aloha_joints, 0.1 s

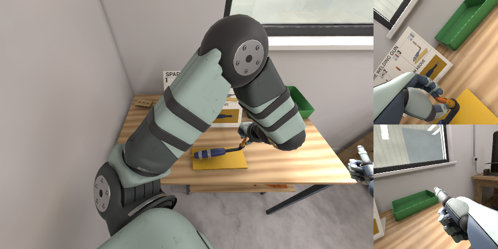R joints 112 45 52 103 -1 7 -9, 597 -65 1070, 9 86 -51, 100 -6 7, 0, tips 55 80 67, 19 34 50, 5 31 48, -10 29 45. L joints 140 -2 30 111 55 -12 56, 499 180 1007, 1 0 -100, -58 -82 0, 18, tips 13 -24 105, 20 -55 106, 6 -55 105, -8 -34 55. Torso joints 757. Base. Head 52 49. Camera 103 59 1487, 41 52 -75, 78 -62 0
[2.442, -0.041, 0.528, 1.932, 0.965, -0.215, 0.981, 0.23, 0.013, -0.024, 0.105, 0.020, -0.055, 0.106, 0.006, -0.055, 0.105, -0.008, -0.034, 0.055, 1.958, 0.782, 0.911, 1.793, -0.024, 0.114, -0.160, 0.00, 0.055, 0.080, 0.067, 0.019, 0.034, 0.050, 0.005, 0.031, 0.048, -0.010, 0.029, 0.045, 0.757, 0.000, 0.000, 0.000, 0.900, 0.850]

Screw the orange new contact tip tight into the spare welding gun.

[2.333, -0.139, 0.522, 1.671, 1.139, -0.559, 1.216, 0.23, 0.013, -0.024, 0.105, 0.020, -0.055, 0.106, 0.006, -0.055, 0.105, -0.009, -0.034, 0.055, 1.959, 0.781, 0.911, 1.793, -0.023, 0.113, -0.160, 0.00, 0.054, 0.080, 0.067, 0.020, 0.037, 0.047, 0.004, 0.036, 0.045, -0.010, 0.031, 0.041, 0.757, 0.000, 0.000, 0.000, 0.898, 0.850]
